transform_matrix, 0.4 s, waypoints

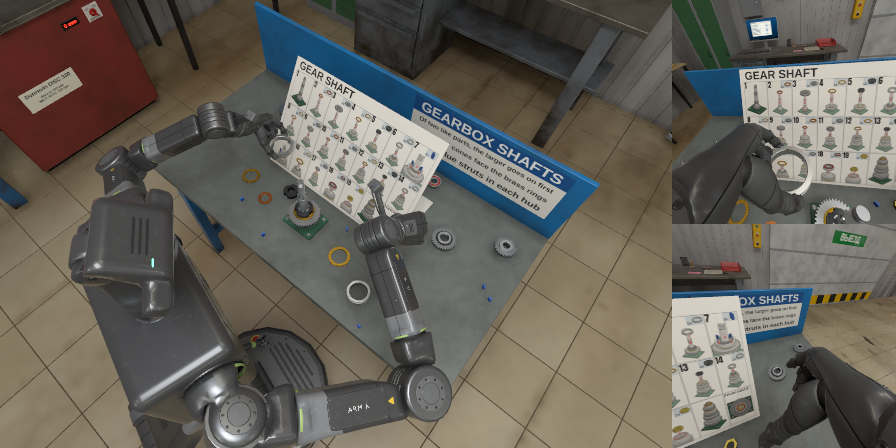R 548 -23 1056, 21 45 -87, 90 -43 0, 69, tips 15 -10 124, 15 104 124, 6 44 74, -10 40 66, -21 39 59. L 430 388 1047, 31 -39 -87, -79 -61 0, 47, tips 15 -4 125, 15 -88 126, 6 -45 62, -11 -43 56, -22 -42 51. Base. Camera 124 -353 1924, 28 42 -86, 82 -57 -1
right matrix: 0.369 0.905 0.213 0.548 0.784 -0.426 0.452 -0.023 0.500 0.000 -0.866 1.056; gripper: 0.069; thumb: 0.015 -0.010 0.124; index: 0.015 0.104 0.124; middle: 0.006 0.044 0.074; ring: -0.010 0.040 0.066; little: -0.021 0.039 0.059
left matrix: 0.527 -0.792 0.308 0.430 -0.687 -0.610 -0.395 0.388 0.500 -0.004 -0.866 1.047; gripper: 0.047; thumb: 0.015 -0.004 0.125; index: 0.015 -0.088 0.126; middle: 0.006 -0.045 0.062; ring: -0.011 -0.043 0.056; little: -0.022 -0.042 0.051
base: 0.000 0.000 0.000

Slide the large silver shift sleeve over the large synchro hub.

right matrix: 0.370 0.905 0.212 0.549 0.784 -0.426 0.452 -0.023 0.499 -0.001 -0.866 1.055; thumb: 0.014 -0.010 0.124; index: 0.015 0.103 0.125
left matrix: 0.382 -0.896 0.225 0.424 -0.775 -0.443 -0.451 0.289 0.504 -0.003 -0.864 1.042; gripper: 0.032; thumb: 0.016 -0.023 0.125; index: 0.016 -0.071 0.126; ring: -0.011 -0.043 0.055; little: -0.021 -0.042 0.051
